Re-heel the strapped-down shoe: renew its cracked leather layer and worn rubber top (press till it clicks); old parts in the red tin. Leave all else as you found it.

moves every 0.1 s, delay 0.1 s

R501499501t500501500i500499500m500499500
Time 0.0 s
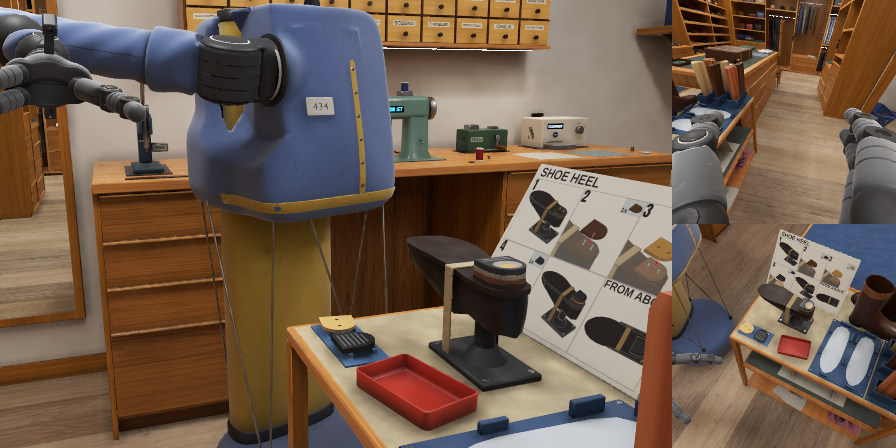C513 R417508437542525413411496455152t500408677i515590678m485590678e305471591

R509501501501499500500t500509500i500491500m500491500
R522506501504498499500t500512500i500488500m500488500
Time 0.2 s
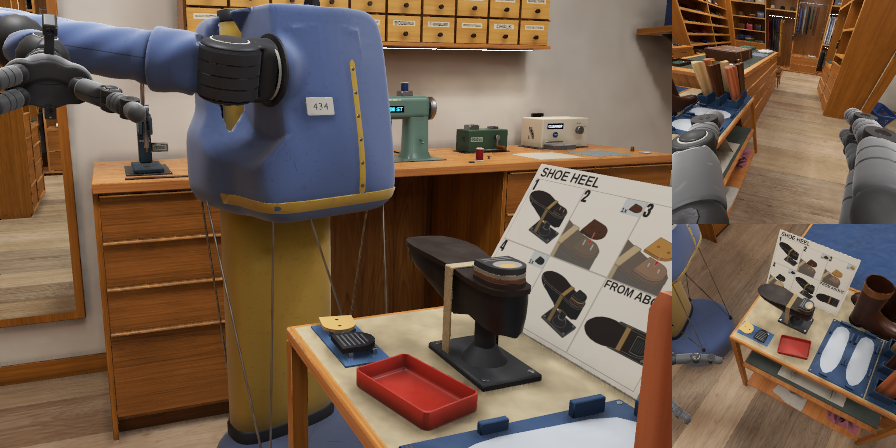C513 R418508437543525413411496455152t500409677i515589678m485589678e305471591

R536512499507497498500t500511500i500489500m500489500
R546517499509497498500t500509499i500490499m500490499
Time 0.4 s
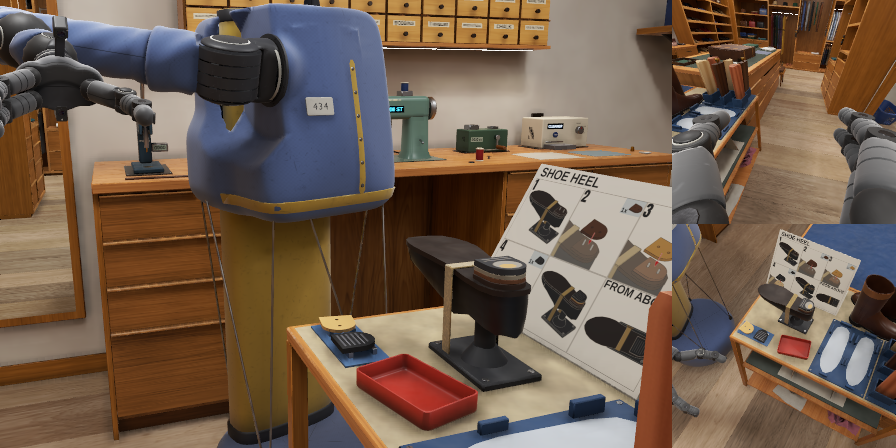C513 R423510437545527415412499453139t500418677i515580679m485580679e305470587

R552519500511496498500t500507500i500489500m500489500e508501447
R555520501513496499500t500506500i500489500m500489500e511506440
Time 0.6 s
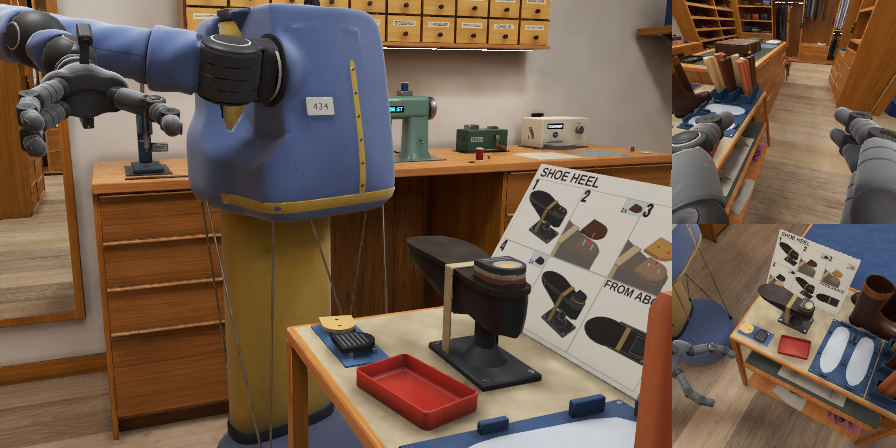C513 R434514437547533418413504451128t500423677i515574678m485574678e307469577

R556519502514496500500t500506500i500489500m500489500
R556518503514496501500t500507500i500489500m500489500
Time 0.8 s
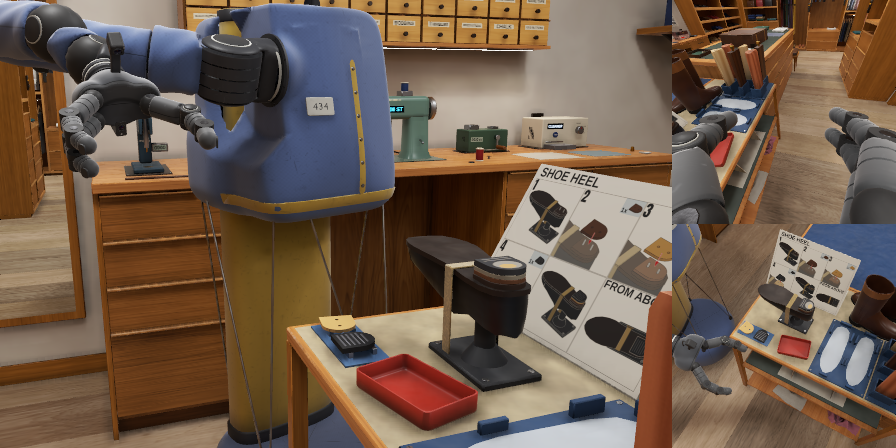C513 R446519437550540424415510449118t500427677i515567678m485567678e309471563

R554517505514496501500t500507500i500489500m500489500
R550515506514496502500t500508500i500489500m500489500
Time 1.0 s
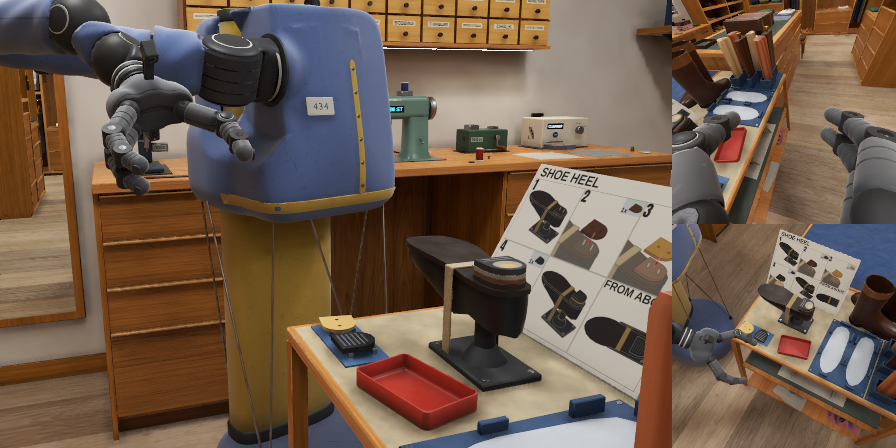C513 R459524437553548430416515448107t500431677i515561678m485561678e313473548

R547512507513496502500t500508500i500488500m500488500
R545511508512497503500t500509500i500488500m500488500
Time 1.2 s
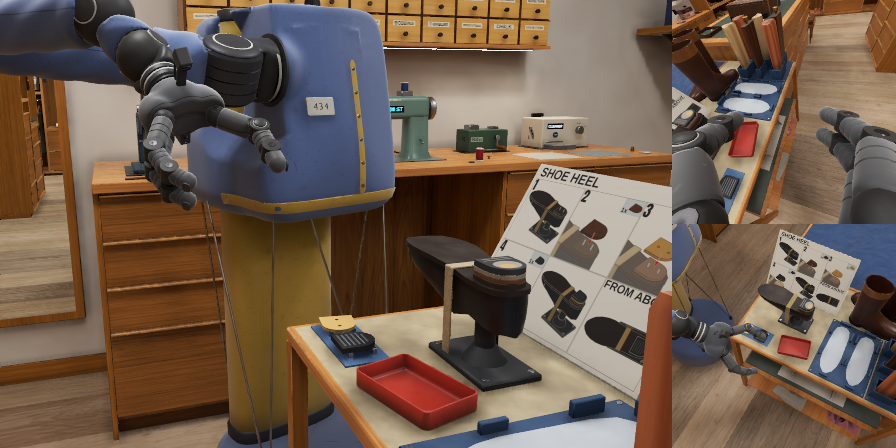C513 R469528439554556437418520447096t500436677i515554678m485554678e319477533

R544510508512497503500t500509500i500495500m500495500
R544510509513497504500t500509500i500495500m500495500
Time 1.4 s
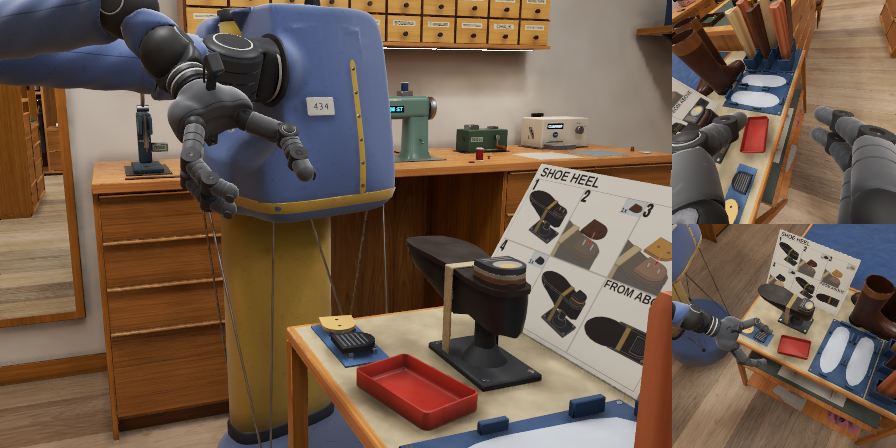C513 R479530440555562443419523447084t500441677i515547678m485547678e326483520

R543510510512497504500t500509500
R542510510512498504500t500504500i500499500m500499500e548526449
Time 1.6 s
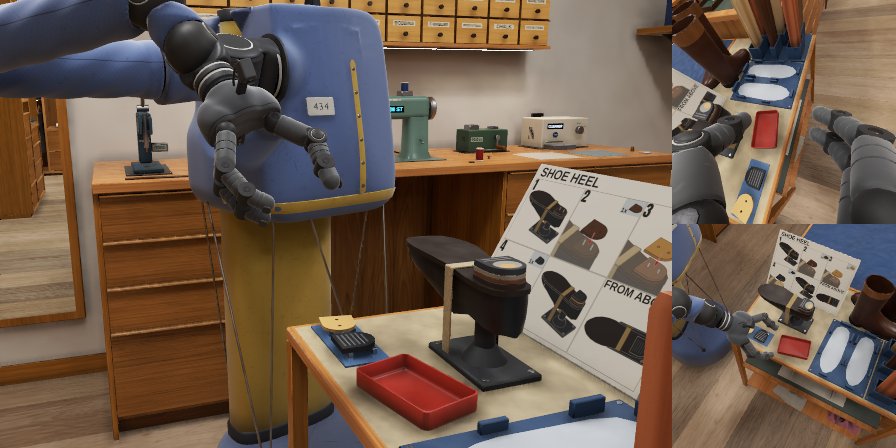C513 R489533442555568451420527447077t500446677i515546678m485546678e335491506

R542510511512498505500t500506499i500493499m500493499e552522451
R543509511512497506500t500502500i500499500m500499500e557519453
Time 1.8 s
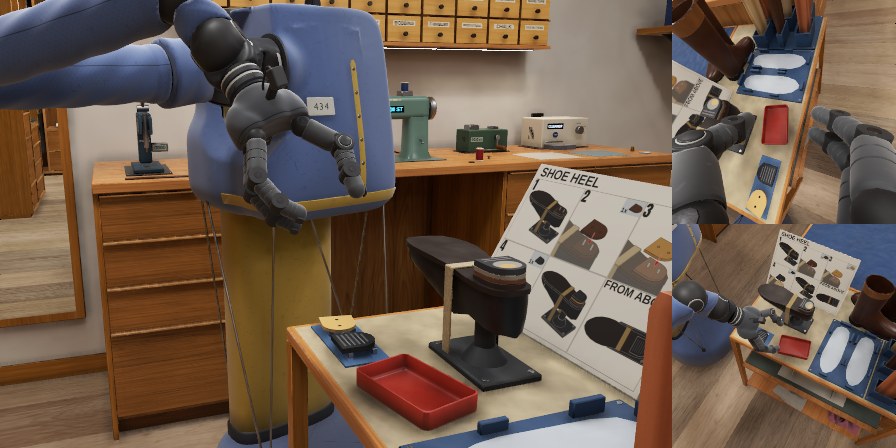C513 R497536444554574459420529448073t500450677i515545678m485545678e346497495

R541510512512497506500t500506499i500496499m500496499e556517459
R536508511510498506500t500503500i500503500m500503500e550511467
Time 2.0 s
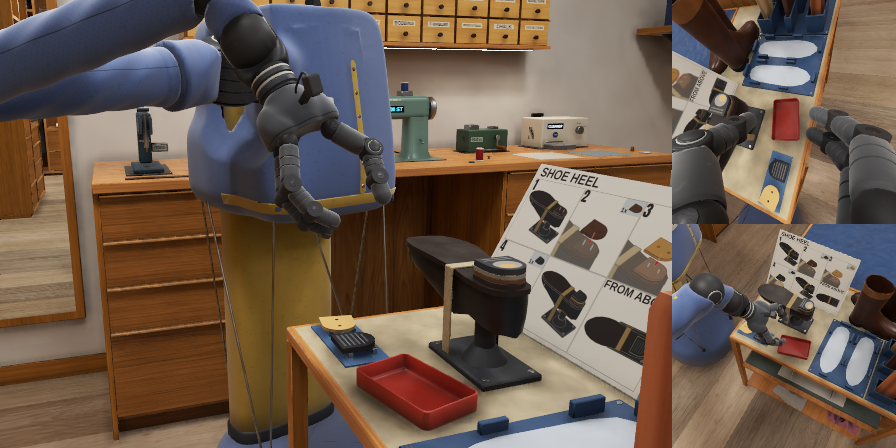C513 R507539447551579467420531449068t500452677i515542678m485542678e359501484

R531506510508499506500t500502500e545505473
R529506510508499506500e538495478
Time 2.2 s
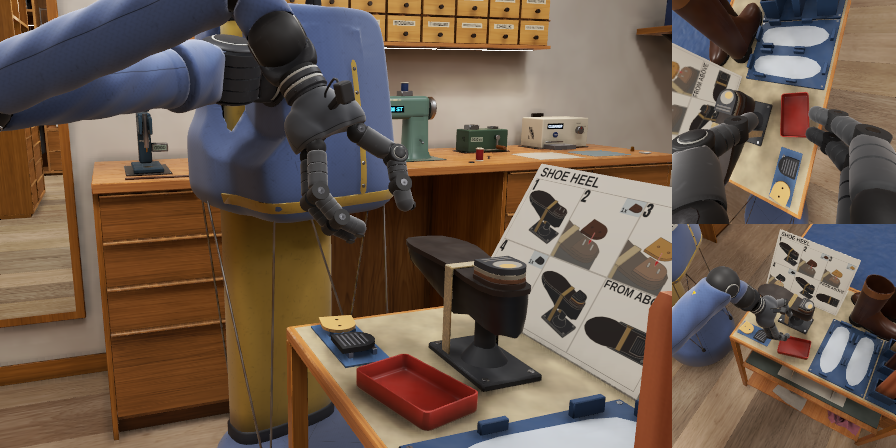C513 R514541449548583474419531450065t500455676i515542678m485542678e370504476

R530507511508499506500e534484481
R530506511508499506500e535476482
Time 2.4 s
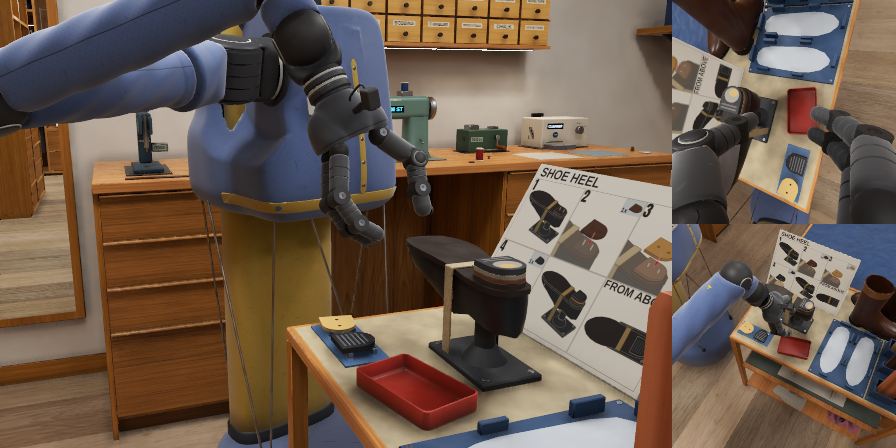C513 R521543451545587480418531451067t500454677i515544678m485544678e379503471

R531506511508499506500e536476483
R530506511508499507500
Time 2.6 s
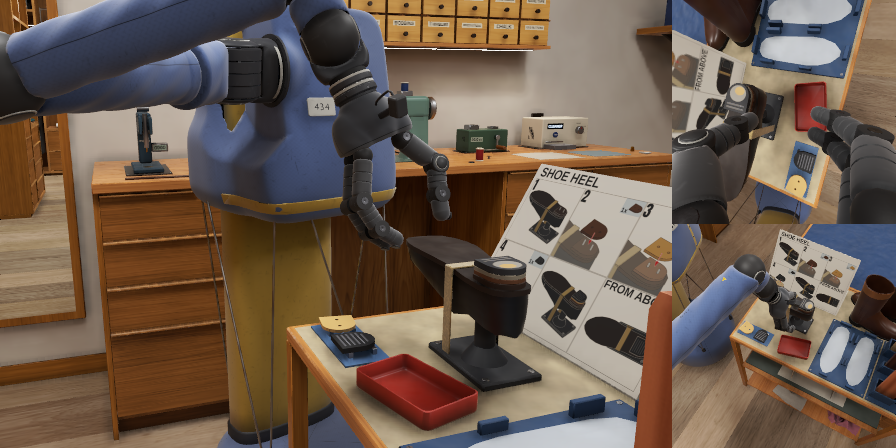C513 R527545453541590485417530453067t500454677i515544678m485544678e388497467

R533508513508499508500
R536510514508500510500e551464486
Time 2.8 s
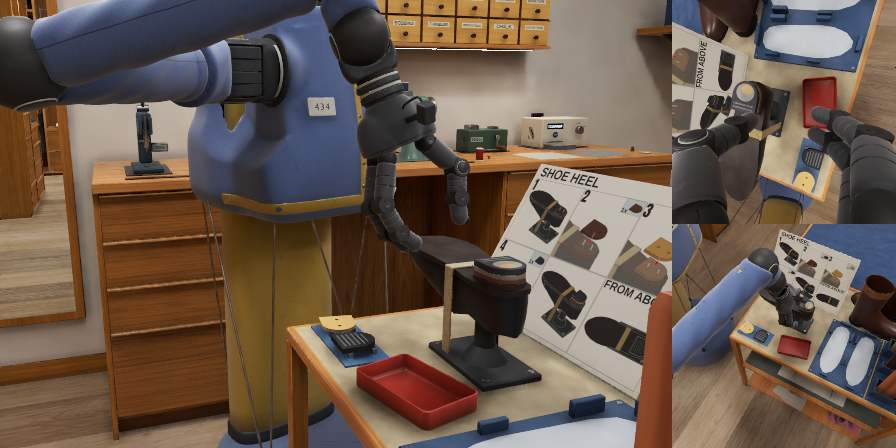C513 R534547455536593492416528454068t500454677i515544678m485544678e397493463

R537508514507501511500e557457489
R535506514506502512500e560459492
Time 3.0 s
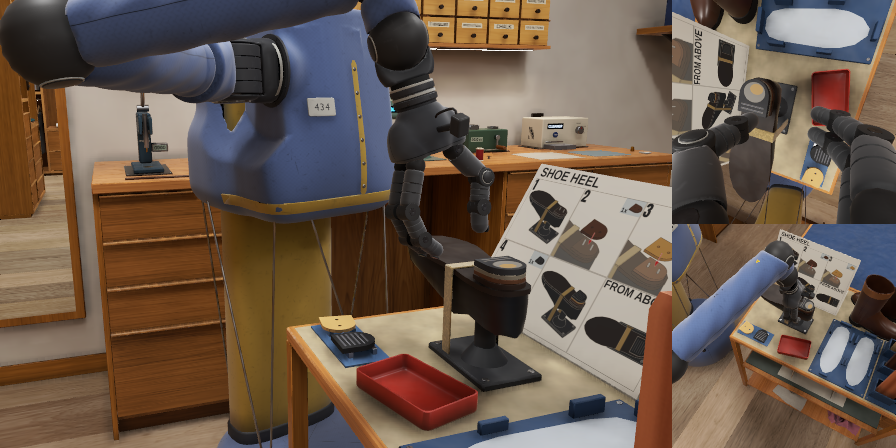C513 R542550458528596497414524456068t500454677i515544678m485544678e409486460

R533507514505503514500e565457496
R529504511502504515500e567451502
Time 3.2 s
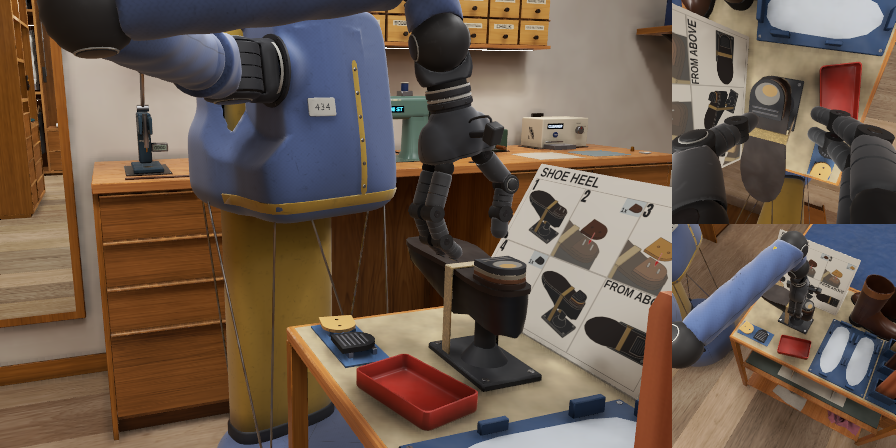C513 R550552461519598502411518458068t500454677i515544678m485544678e423476458

R521501507498506516500e566447509
R514496504496507514500e554453512
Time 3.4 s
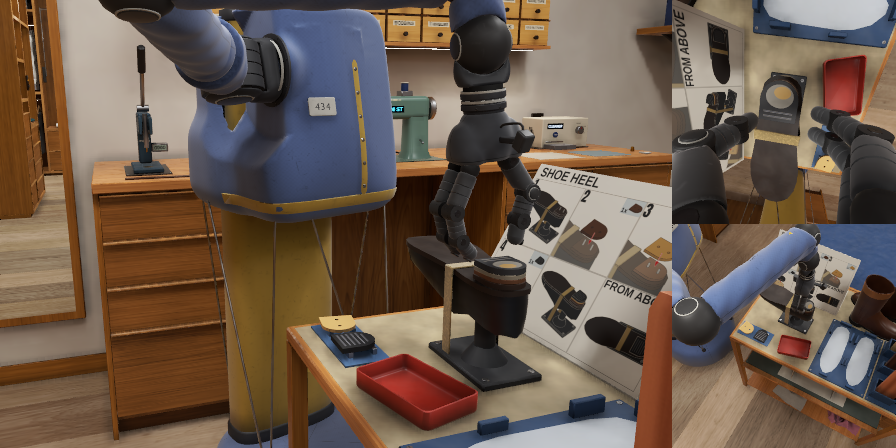C513 R555553463507600502408508462068t500454677i515544678m485544678e438465458

Re530474508
R501498502499501502500
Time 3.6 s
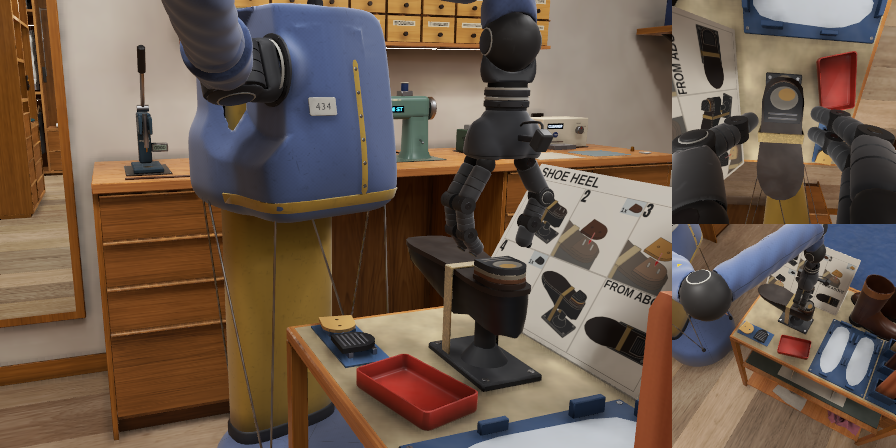C513 R558552463498600499406498466068t500454677i515544678m485544678e450454461

hold
hold
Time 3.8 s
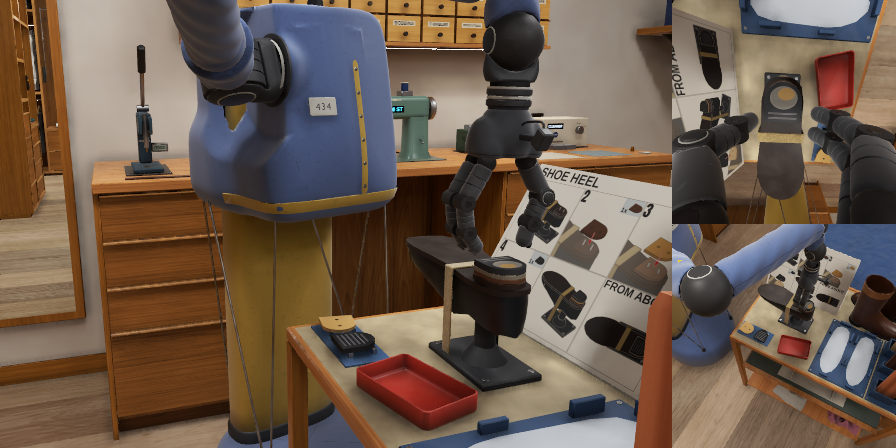C513 R557552463498600499406498467068t500454677i515544678m485544678e452452461

hold
hold
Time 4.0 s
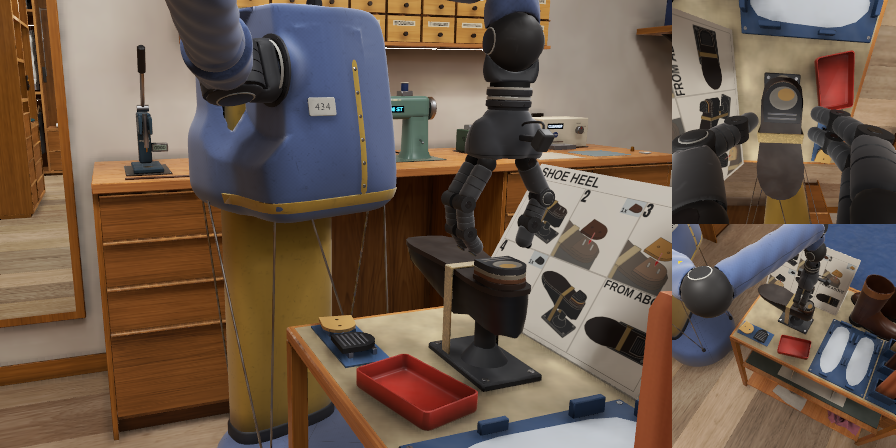C513 R557553463498600499406498467068t500454677i515544678m485544678e452452461

R501497503
R501497503
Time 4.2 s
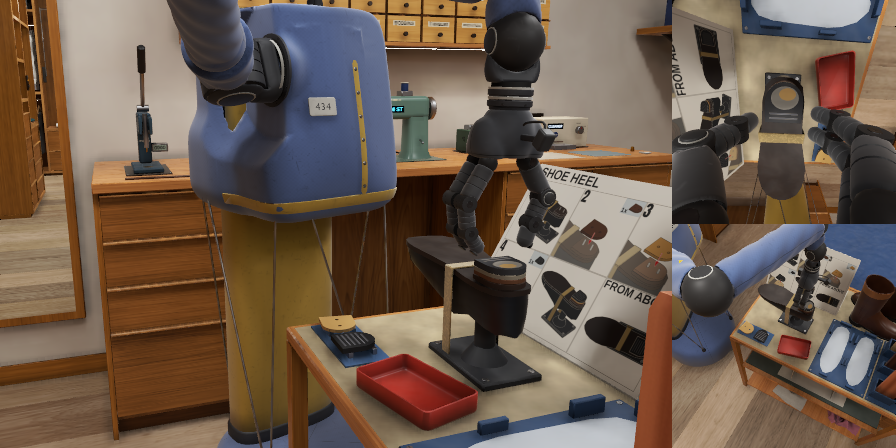C513 R558553464498600499406497467068t500454677i515544678m485544678e453452461

hold
R501498502
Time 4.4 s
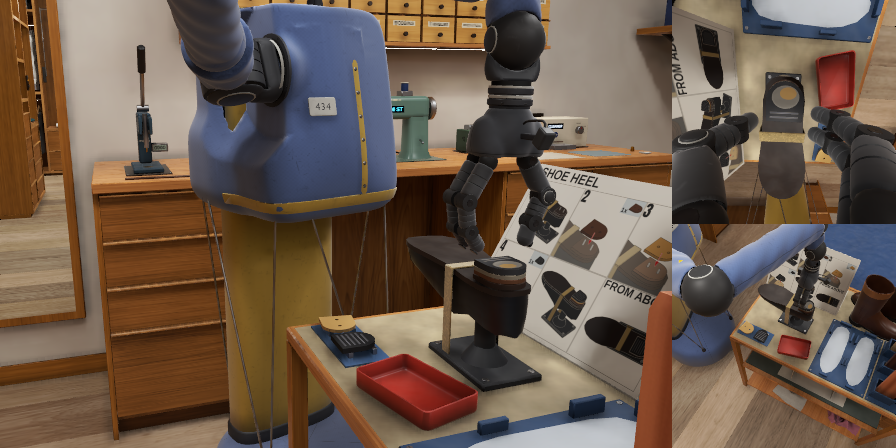C513 R558552464498600499406498467068t500454677i515544678m485544678e453452461

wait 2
R501508499t500499500i500501500m500501500e501497501
R501517497e504492503
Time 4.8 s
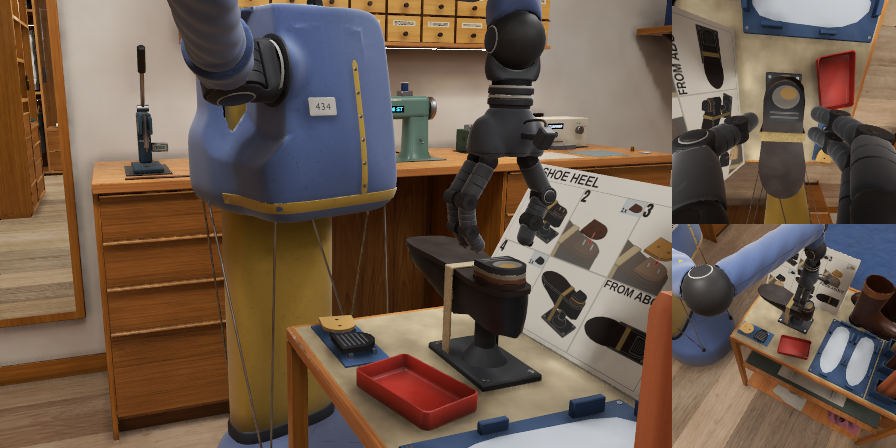C513 R558552464498600499406498467068t500454677i515544678m485544678e453452461

R501519497e505492503
R501515499e504491503
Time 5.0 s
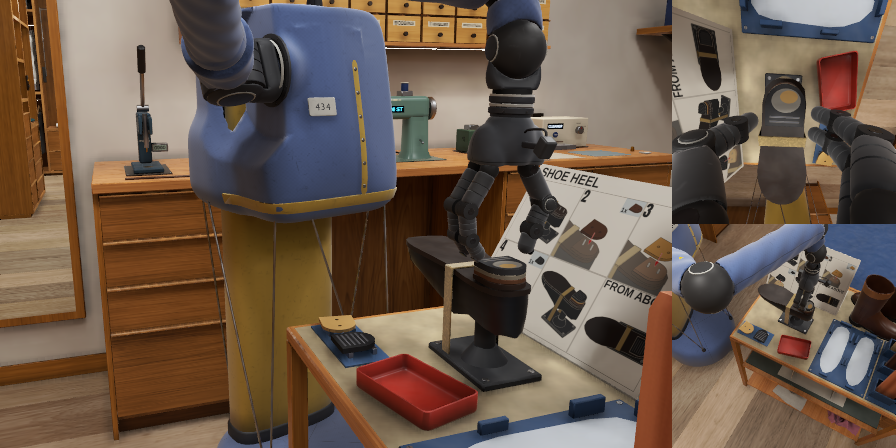C513 R558556463497600499406497467068t500454677i515545678m485545678e454450462

R500509500e503492503
R500505501e502495502
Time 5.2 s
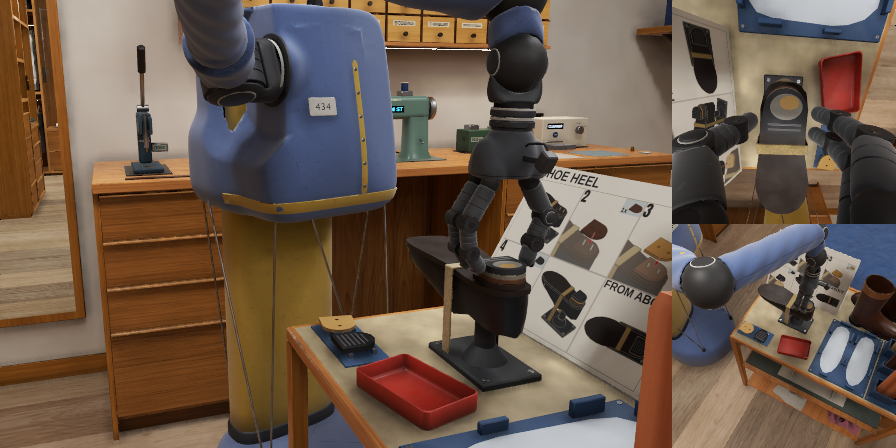C513 R558560462497600500406497467069t500454677i515545678m485545678e455448463

R500502502e501498501
hold
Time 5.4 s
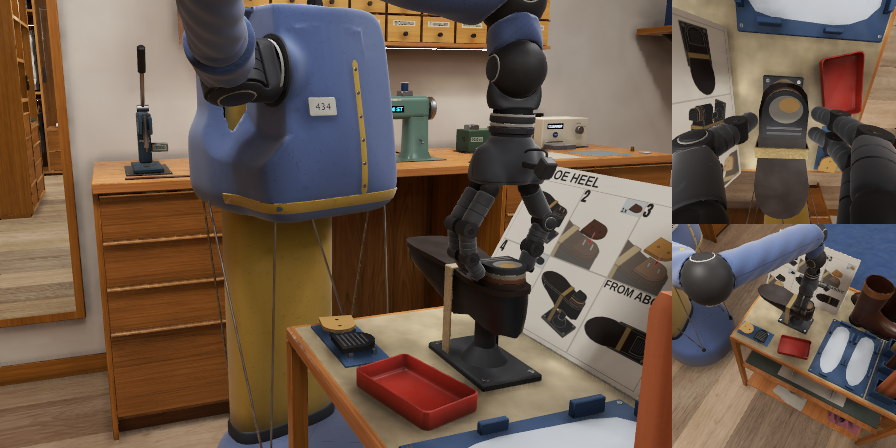C513 R558562462497600499406497467069t500454677i515545678m485545678e456446464

R500499501
hold
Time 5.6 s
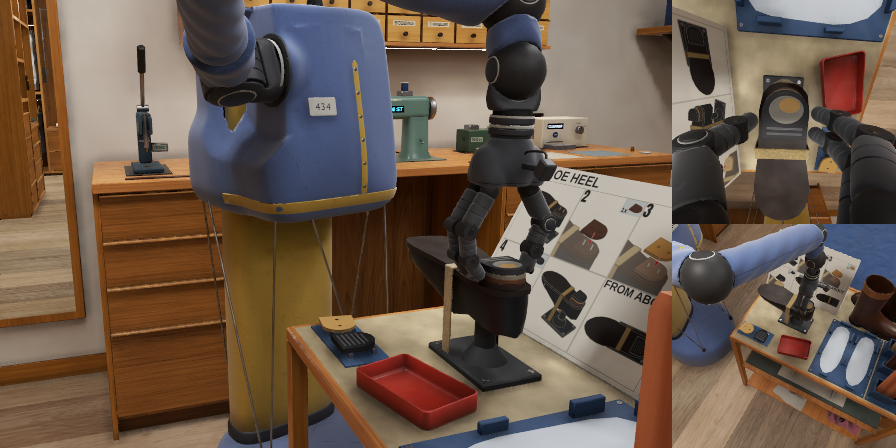C513 R558562462497600499406497467069t500454677i515545678m485545678e456445464

hold
hold
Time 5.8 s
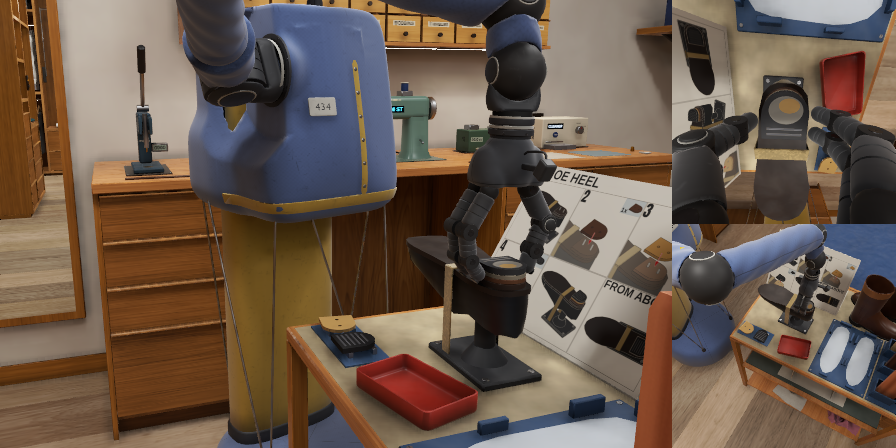C513 R558562462498600499406498467069t500454677i515545678m485545678e456445464

hold
R499498501
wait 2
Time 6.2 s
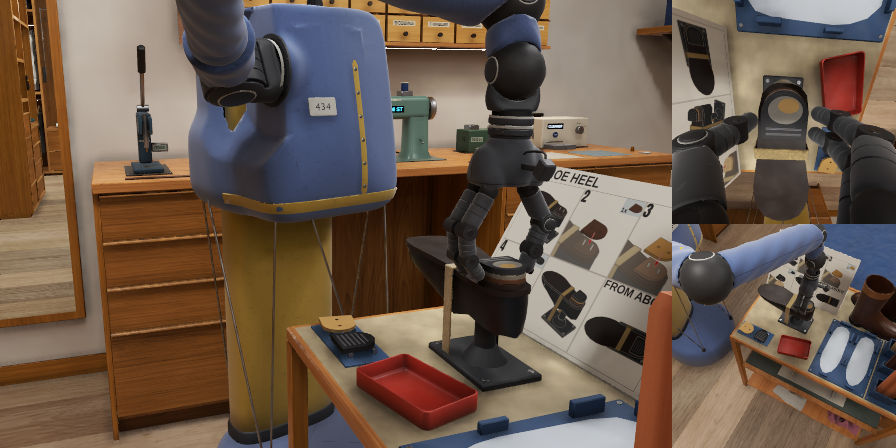C513 R558562462498600499406498467069t500454677i515545678m485545678e456445464

hold
Rt500505500i500495500m500495500
hold
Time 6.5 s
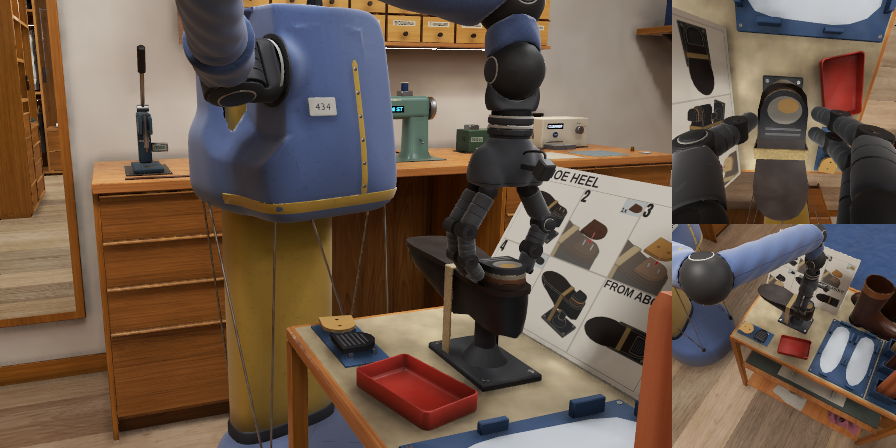C513 R558562462498600499406498467069t500454677i515545678m485545678e455445464

Rt500505500
Rt500505500i500495500m500495500
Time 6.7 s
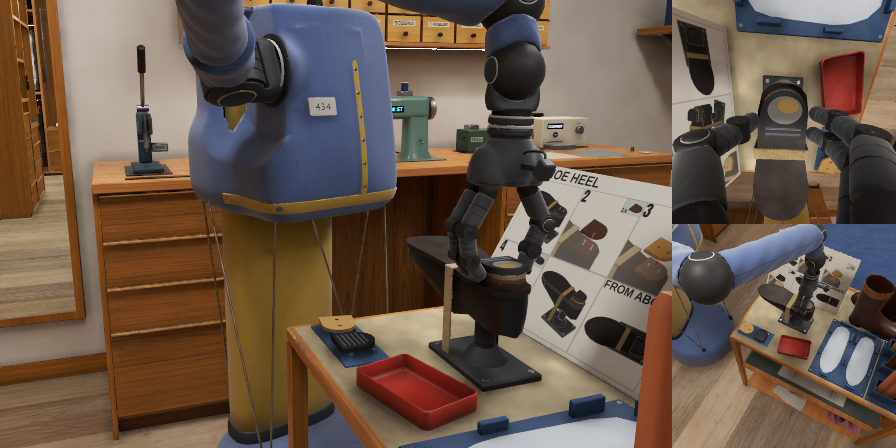C513 R558562462498600499406498467061t500458677i515541678m485541678e455445464

Rt500505500i500495500m500495500
Rt500501500
